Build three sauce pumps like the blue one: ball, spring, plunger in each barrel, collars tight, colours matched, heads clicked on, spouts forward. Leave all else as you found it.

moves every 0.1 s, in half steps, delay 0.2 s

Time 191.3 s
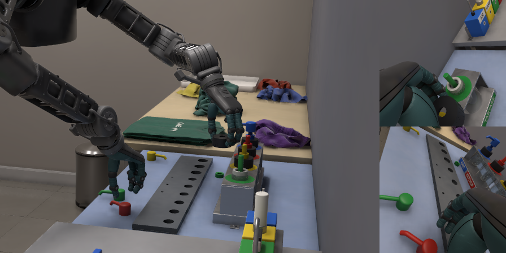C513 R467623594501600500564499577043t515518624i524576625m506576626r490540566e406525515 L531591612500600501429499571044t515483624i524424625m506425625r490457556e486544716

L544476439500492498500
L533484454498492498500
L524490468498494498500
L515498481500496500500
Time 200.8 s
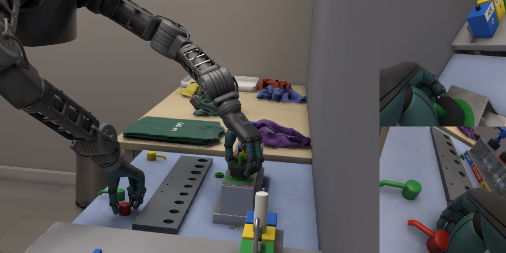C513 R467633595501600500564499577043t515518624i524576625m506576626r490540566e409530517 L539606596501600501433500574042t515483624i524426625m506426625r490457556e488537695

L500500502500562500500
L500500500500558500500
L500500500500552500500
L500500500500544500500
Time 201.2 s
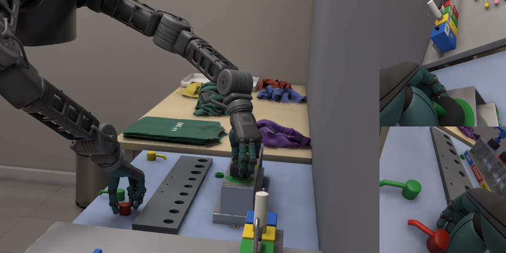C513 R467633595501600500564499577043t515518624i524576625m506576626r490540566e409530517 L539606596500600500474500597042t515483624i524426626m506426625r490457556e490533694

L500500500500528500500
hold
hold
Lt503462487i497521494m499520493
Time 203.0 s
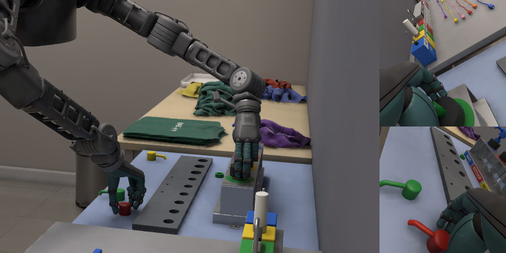C513 R467633595501600500564499577043t515518624i524576625m506576626r490540566e409530517 L539606596500600500500500600060t515491624i524416626m506416626r490460565e487534686

L500500500500464500500e518492535
L500500502500450500500
L500500502500442500500e512498533
L498500500500438500500e500510522
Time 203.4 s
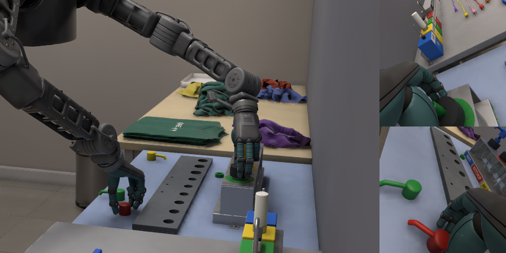C513 R467633595501600500564499577043t515518624i524576625m506576626r490540566e409530517 L539606596501600500479500598060t516491624i524416626m506416626r490460566e490532693

L498500498498436502500
L502500498498432500500
L502500500500428500500
L500500500500422500500
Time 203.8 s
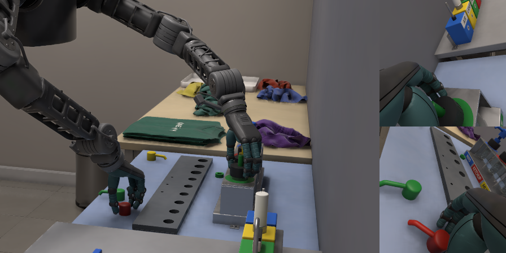C513 R467633595501600500564499577043t515518624i524576625m506576626r490540566e409530517 L539606596500600500444500583060t516491624i523416626m506416626r490460566e490534696

L500500500500420500500e483506457
L500498498500432498500
L500498498500450498500
L500500500500472500500
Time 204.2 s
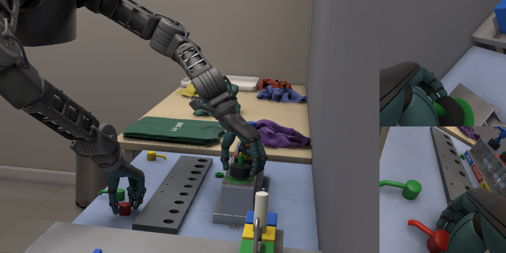C513 R467633595501600500564499577043t515518624i524576625m506576626r490540566e409530517 L539606596500600500408500540060t516491624i523416626m506416626r490460566e487536690

L500500502500490500500
hold
hold
Lt499496500i500503500m500504500
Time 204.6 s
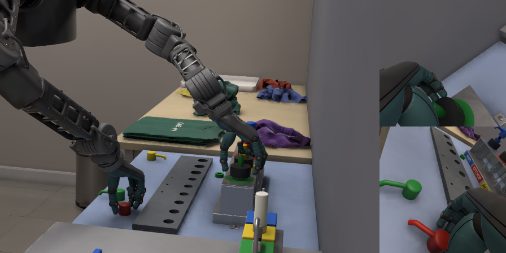C513 R467633595501600500564499577043t515518624i524576625m506576626r490540566e409530517 L539606596501600500402501517060t516491624i523416626m506416626r490460566e485536685

Lt499495500i500504500m500505500
Lt500495500i500505500m500505500
Lt500496500i500505500m500506500
Lt500496500i500505500m500506500
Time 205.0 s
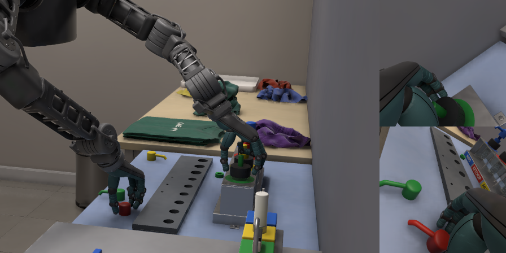C513 R467633595501600500564499577043t515518624i524576625m506576626r490540566e409530517 L539606596501600500402501517054t515488624i523418626m506419626r490460566e485536685

Lt500501500i500506500m500506500
Li500502500m500501500
Lt501486498i500506499m500507498r500500499
L498502500t503467492i499514497m500514495r500500497
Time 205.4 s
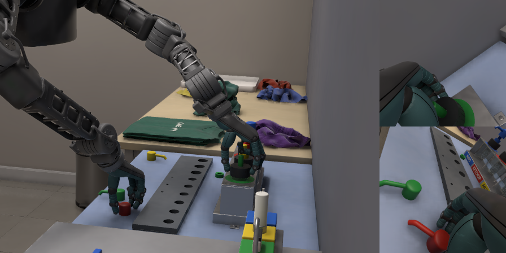C513 R467633595501600500564499577043t515518624i524576625m506576626r490540566e409530517 L539606596501600500402501518047t515486625i524424626m506424626r490460566e485536685

Lt504454484i498522494m499522491
Lr500500497
L500500498t505455483i497524493m499524491r500500497
Lt506457485i497523494m500523492
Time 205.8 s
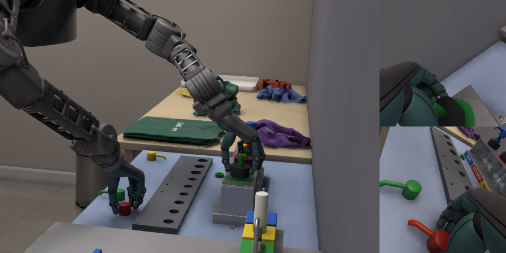C513 R467633595501600500564499577043t515518624i524576625m506576626r490540566e409530517 L539606596501600500402501518043t514483624i524425626m506426625r490460564e485536685

Lt505464489i498519495m500519494r500500497
Lt505463488
L500500500500502500500t505458485i498521494m500521492r500499497
L500500500500506500500t505464489i498519496m500519494r500499497
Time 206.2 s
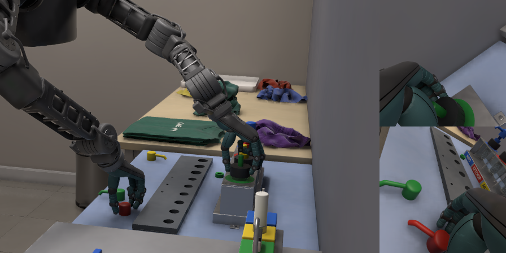C513 R467633595501600500564499577043t515518624i524576625m506576626r490540566e409530517 L539606596501600500402501518043t514483624i524426625m506426625r490460560e485536685

L500500498500516500500t504467490i498517496m500517494
L500500498500528500500t504464490i498518496m499518494r500499499
L500500498500546500500t504460487i498521495m499520493
L500502498500562500500t503464489i498518495m500518494r500498499e519490539
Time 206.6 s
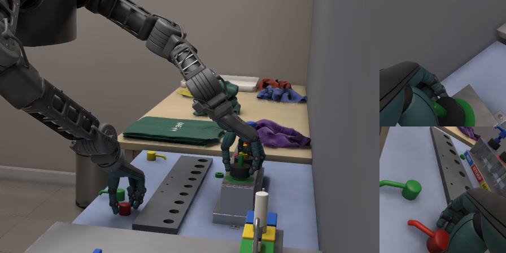C513 R467633595501600500564499577043t515518624i524576625m506576626r490540566e409530517 L539606596501600500403501526043t515484624i524425626m506426625r490459556e486536688

L498502498500570500500t503466491i498517496m500517495
L498502500500574500500t503464489i498518495m500518494
L498502500500570502500
L498502500500564502500t504462488i498520495m500519493e506486502
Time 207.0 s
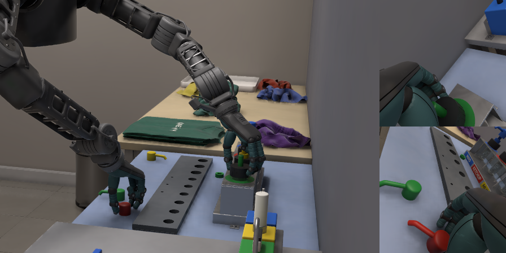C513 R467633595501600500564499577043t515518624i524576625m506576626r490540566e409530517 L539606596501600501420500560043t515484624i524426625m506426626r490457556e489535694

L498502500500562500500t504461487i498521495m500520493
L498500500500562500500t504459486i498522494m500521492
L498502500500560500500
L498502500500554500500t503457485i497523494m500522492e487500461
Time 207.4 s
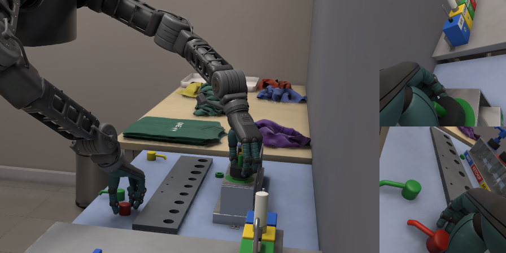C513 R467633595501600500564499577043t515518624i524576625m506576626r490540566e409530517 L539606596500600501458500591043t516483624i524425625m506426625r490456555e490533695

L498500500500544500500t503457484
L498500500500528500500t504455483i497524493m500523491
hold
hold
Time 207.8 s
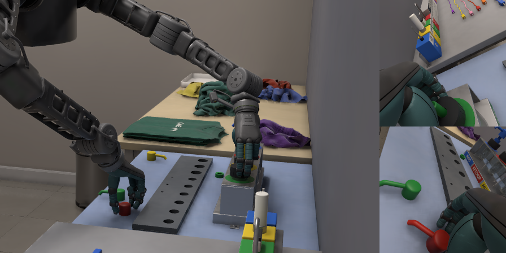C513 R467633595501600500564499577043t515518624i524576625m506576626r490540566e409530517 L539606596500600500498500600042t515483624i523425625m506426625r490456555e487533686

hold
Lt503461487i498521495m499520493
Lt501483497i499509499m500509498
Lt500501500i500499500m500499500
Lt500503500i500497500m501497500
Lt500504500i500496500m500496500
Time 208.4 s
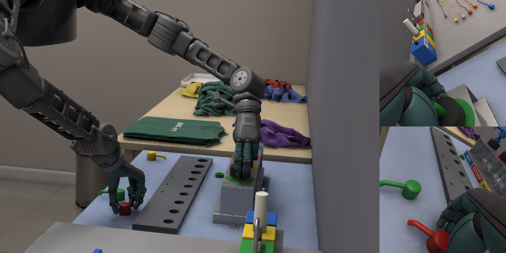C513 R467633595501600500564499577043t515518624i524576625m506576626r490540566e409530517 L539606596500600500500500600045t516485624i523425626m506425626r490456555e487533686

Lt500509500i500490500m500490500r500502504
Lt500506500i500493500m500492500r500503506
Lt500502500i500497500m500496500r500503507
Lt500498500r500501506
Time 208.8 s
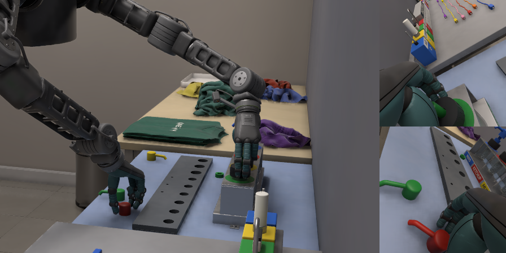C513 R467633595501600500564499577043t515518624i524576625m506576626r490540566e409530517 L539606596500600500500500600059t516491625i523417626m506418626r490458558e487533686

Lr500500504
hold
Lr500500501
L500500500500496500500r500500501
L500500500500488500500
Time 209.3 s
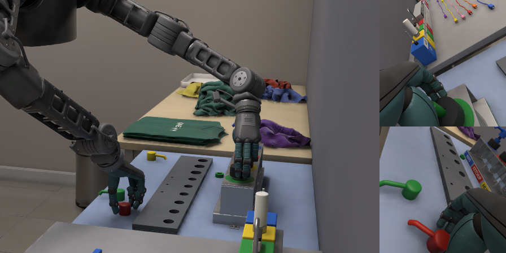C513 R467633595501600500564499577043t515518624i524576625m506576626r490540566e409530517 L539606596500600500500500600060t516491624i523416626m506416626r490460565e487533686

L500500502500480500500
L502500500500466500500
L500502500500450500500
L498500500500442500500e512498535
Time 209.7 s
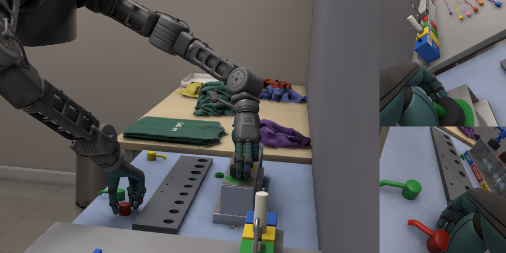C513 R467633595501600500564499577043t515518624i524576625m506576626r490540566e409530517 L539606596500600500492500600060t516491624i523416626m506416626r490460566e488533689

L498498500498438500500e500516526
L500500498498436500500e487532513
L502500500500430500500
L502500500500424500500
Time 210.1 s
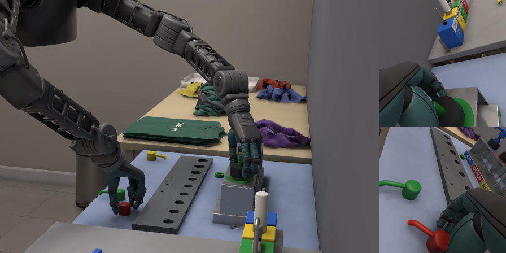C513 R467633595501600500564499577043t515518624i524576625m506576626r490540566e409530517 L539606596500600500454500589060t516491624i523416626m506416626r490460566e490534695

L502498498500420498500
L500498498500420498500e483502455
L500500500500434500500
L502500500500452500500
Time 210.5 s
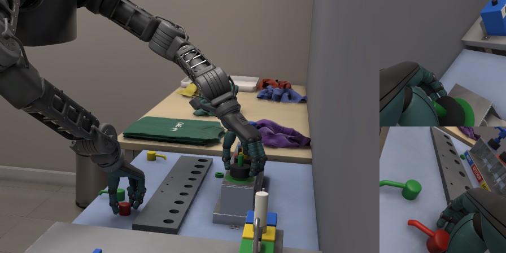C513 R467633595501600500564499577043t515518624i524576625m506576626r490540566e409530517 L539606596500600500415500552060t516491624i523416626m506416626r490460566e486539693

L500500502500474500500
L498500500
hold
hold
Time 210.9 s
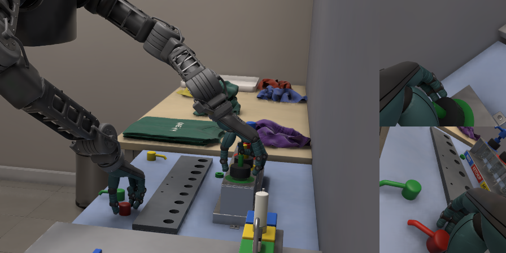C513 R467633595501600500564499577043t515518624i524576625m506576626r490540566e409530517 L539606596500600500402500518060t516491624i523416626m506416626r490460566e484539685

Lt499496500i501504500m500505500
Lt499495500
Li500504500m500506500
Lt500496500i500505500m500506500
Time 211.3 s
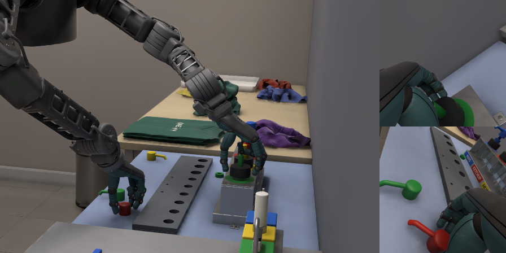C513 R467633595501600500564499577043t515518624i524576625m506576626r490540566e409530517 L539606596501600500402501518053t515488625i524419626m506420626r490460566e484539685

Lt500496500i500505500m500506500
Lt500496500i500506500m500506500
L500500500500502500500t500501500i500506500m500501499
L500500500500508500500t501491499i499505499m500505498
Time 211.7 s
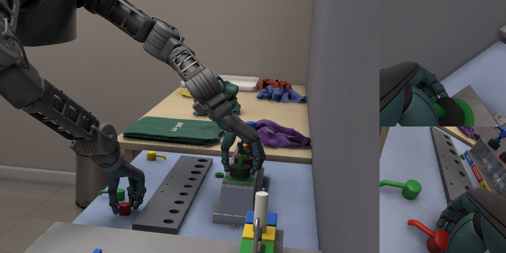C513 R467633595501600500564499577043t515518624i524576625m506576626r490540566e409530517 L539606596501600500402501518046t515485625i524424626m506425626r490460566e484539685

L498502500500520500500t502473494i498512497m500513495r500500497
L498500500500532500500t504458486i498519494m499521492
L500500500500548500500t504455484i498522494m499522492r500500497
L500500500500562500500t504456483i498524493m500524491r500500497e519490539
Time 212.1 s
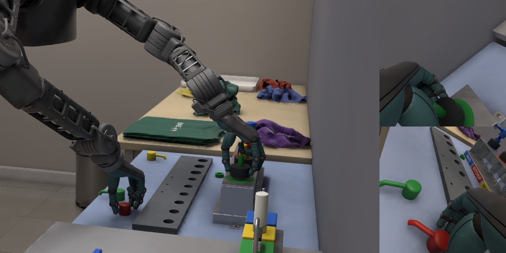C513 R467633595501600500564499577043t515518624i524576625m506576626r490540566e409530517 L539606596501600500405501531043t516483624i524425625m506426625r490460564e485539688

L500500500500572500500t503456483
L500500500500574500500t502460486i497521495m500522493r500500497
L498502500500572500500r500499497e515480511
L498502500500568500500t504456483i497523493m499524491e514470499
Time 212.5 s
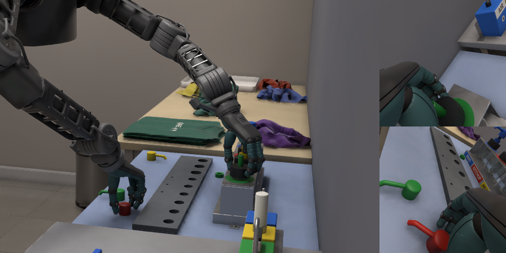C513 R467633595501600500564499577043t515518624i524576625m506576626r490540566e409530517 L539606596500600500431500573042t515483624i525426625m507426625r490460560e488537695

L500500500500564500500r500499497e509476487
L500500500500560500500
L500500500500556500500r500499498
L500500500500550500500
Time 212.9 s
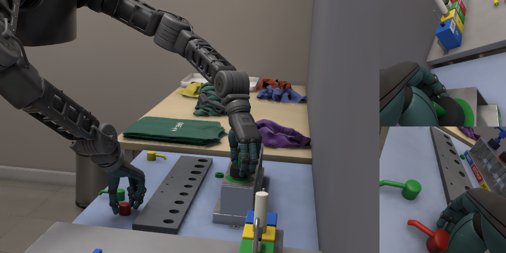C513 R467633595501600500564499577043t515518624i524576625m506576626r490540566e409530517 L539606596501600500467500594042t515483624i525426625m506426625r490458557e490532695

L500500500500540500500
L500500500500522500500
hold
L500500500502502500500
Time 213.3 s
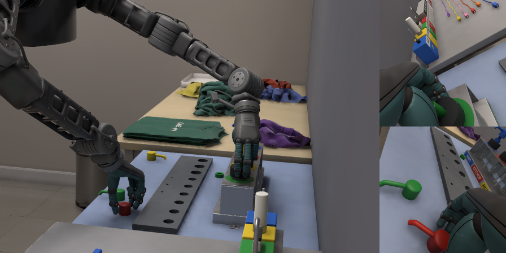C513 R467633595501600500564499577043t515518624i524576625m506576626r490540566e409530517 L539606596500600500499500600042t515483624i525426625m506426625r490458556e487534687

hold
hold
Lt503467491i497516497m499517495
Lt501490499i499505500m500505499
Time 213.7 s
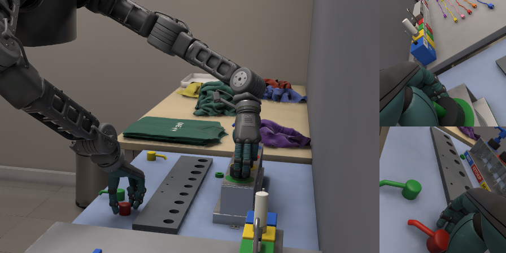C513 R467633595501600500564499577043t515518624i524576625m506576626r490540566e409530517 L539606596500600501500499600042t515483624i525426625m506426625r490458556e486534685

Lt500501500i500499500m500499500
Lt500503500i501497500m500497500
Lt500505500i500495500m500495500r500500501
Lt500509499i499489499m500489499r500502505
Lt500506500i499493500m500493500r500502506
Lt500502500i499497500m500497500r500502506
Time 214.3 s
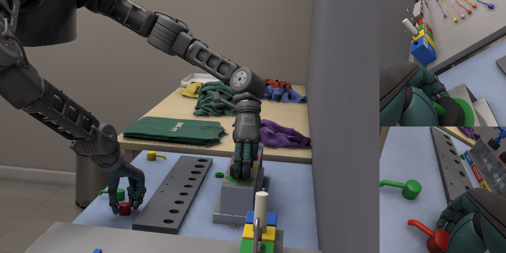C513 R467633595501600500564499577043t515518624i524576625m506576626r490540566e409530517 L539606596500600501500499600052t515488625i525421626m506421626r490458556e486534685

Lt500498500i499501500m500501500r500500505
hold
Lr500500502
L500500500500498500500
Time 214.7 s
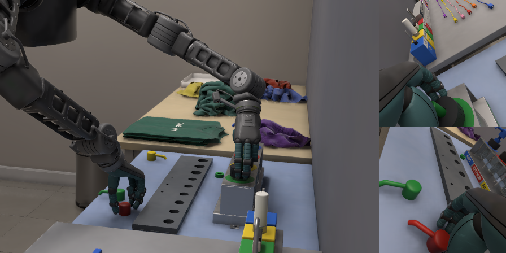C513 R467633595501600500564499577043t515518624i524576625m506576626r490540566e409530517 L539606596500600501500499600061t515492624i524416625m506415625r490460564e486534685

L500500500500494500500r500500501
L500500502498486500500
L500500502500476500500
L500500500500460500500e518490533
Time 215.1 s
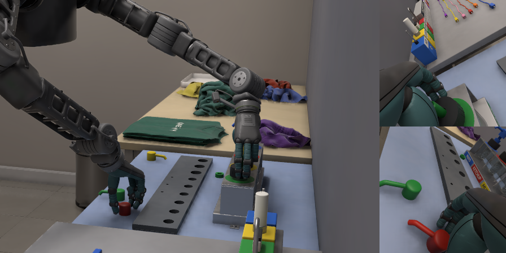C513 R467633595501600500564499577043t515518624i524576625m506576626r490540566e409530517 L539606596500600501498499600060t515491624i524416625m506416625r490460566e487534686

L500500498500448500500
L500500500500442500500e506502532
L498500500498440500500e494526522
L498500498498436500500e485534511
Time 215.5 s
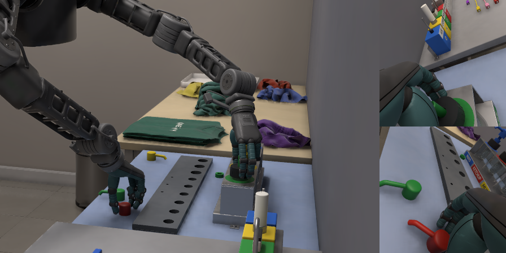C513 R467633595501600500564499577043t515518624i524576625m506576626r490540566e409530517 L539606596501600501472499596059t515491624i524416625m506416625r490460566e490532693

L502500500500430500500
L502498500500424500500
L502498500500420500500e486506465
L502500498500422498500
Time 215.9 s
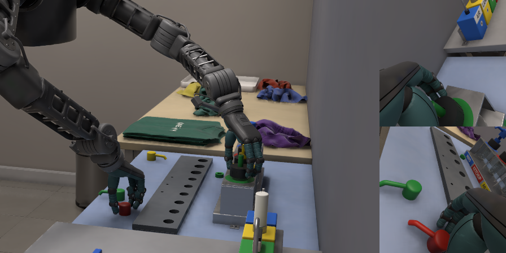C513 R467633595501600500564499577043t515518624i524576625m506576626r490540566e409530517 L539606596500600501431500573059t515491624i524416625m506416625r490460566e488537695

L502500500500436498500
L500500500500456500500
L500500502500478500500
hold
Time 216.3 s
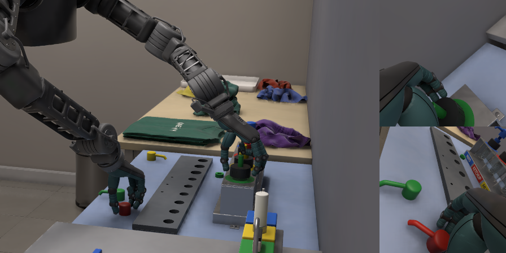C513 R467633594501600500564499577043t515518624i524576625m506576626r490540566e410530517 L539606596500600500403500523059t515491624i524416625m506416625r490460566e483539686

hold
hold
Lt500495500i500505500m500505500
hold
Lt500495500i500505500m500505500
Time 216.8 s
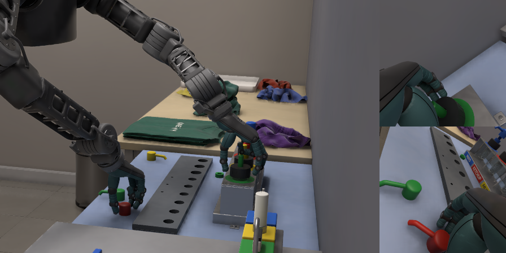C513 R467633595501600500564499577043t515518624i524576625m506576626r490540566e409530517 L539606596501600500402501517059t515490624i524416625m506416625r490460566e483539685

Lt500496500i500505500m500505500
Lt500501500i500505500m500505500
Lt500501500i500505500m500505500
Lt500491499m500504499
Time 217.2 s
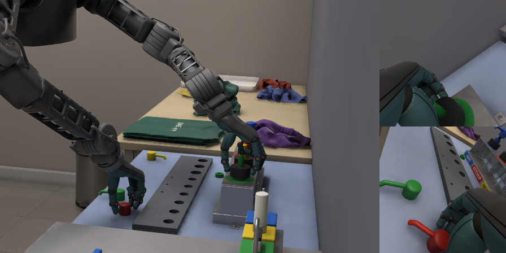C513 R467633595501600500564499577043t515518624i524576625m506576626r490540566e409530517 L539606596501600500402501518048t515486624i523423625m506422625r490460566e483539685

Lt502472495i499511498m500510497r500500497
L498502500t504457487i498518495m499518493
Lt505456484i498521494m499520492r500500497
Lt505455483i498524493m499523491r500500497
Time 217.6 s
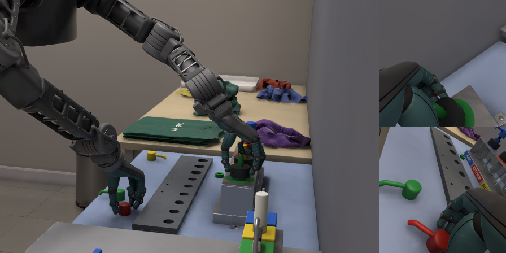C513 R467633595501600500564499577043t515518624i524576625m506576626r490540566e409530517 L539606596501600500402501518044t515484624i524425625m506425625r490460564e483539685

Lm500522492
Lr500500497
Lr500499497
hold
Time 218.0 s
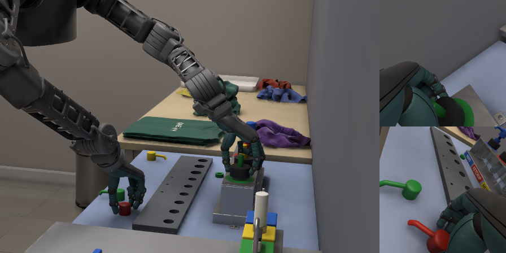C513 R467633595501600500564499577043t515518624i524576625m506576626r490540566e409530517 L539606596501600500402500518042t514483624i524426625m505426625r490460561e483539685

L500500498500504500500r500499497
L500500498500510500500e508494507
L500500498500520500500
L500500498500532498500t506455483r500499499
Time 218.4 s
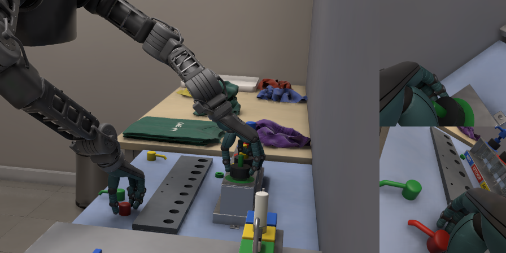C513 R467633595501600500564499577043t515518624i524576625m506576626r490540566e409530517 L539606596500600500402500519042t514483624i525426625m506426625r490458557e484539686

L500500498500550500500
L500500498500564500500
L500502498500572500500e518488535
L498502500500574500500
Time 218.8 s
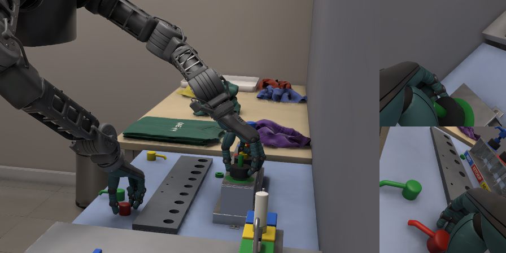C513 R467633595501600500564499577043t515518624i524576625m506576626r490540566e409530517 L539606596500600501412500547042t515483624i525426625m506426625r490457556e487538692

L498502500500572500500e513480513
L498502500500568500500e512472497
L498502500500564500500e507478486
L498502500500560500500
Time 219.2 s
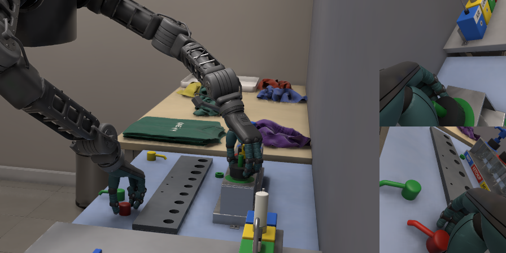C513 R467633595501600500564499577043t515518624i524576625m506576626r490540566e409530517 L539606596500600501442500581042t515483624i525426625m506426625r490457556e489535696

L498502500500556502500
L498502500500550502500
L498502500498538500500
L498502500500520498500
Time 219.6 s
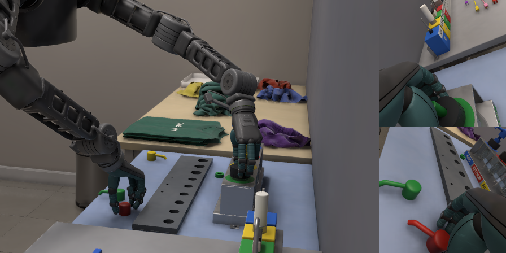C513 R467633595501600500564499577043t515518624i524576625m506576626r490540566e409530517 L539606596500600501487499599042t516483624i525425625m506426625r490457556e488534688

L498500500500508500500
L498500500500502500500
hold
hold
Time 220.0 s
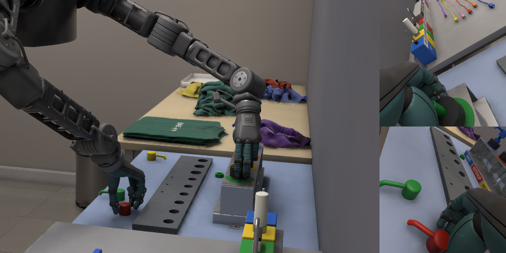C513 R467633595501600500564499577043t515518624i524576625m506576626r490540566e409530517 L539606596500600500500500600042t516483624i525425625m506426625r490457556e486534685

Lt502469492i497516497m500514496
Lt500492499i499504499m500504499
Lt500501500i500499500m500499500
Lt500503500i501497500m500497500
Lt500507499i501494500m500494500r500500501
Lt500509499i500489500m500489500r500501505
